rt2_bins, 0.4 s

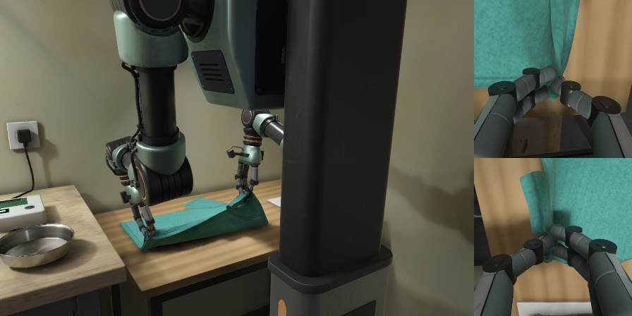R 428 -177 132, -4 18 -98, 100 0 -4, 0, tips 0 -7 145, 12 4 147, -12 5 146. L 431 138 69, -15 -22 -96, -99 1 15, 0, tips 0 6 146, 12 -5 147, -12 -8 145. Base. Camera -517 444 520, 82 -51 -24, -53 -85 1

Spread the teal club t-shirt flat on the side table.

0 148 128 127 128 135 128 254 128 128 128 128 128 128 128 128 128 135 128 128 128 141 128 255 128 128 128 128 128 128 128 128 128 128 128 128
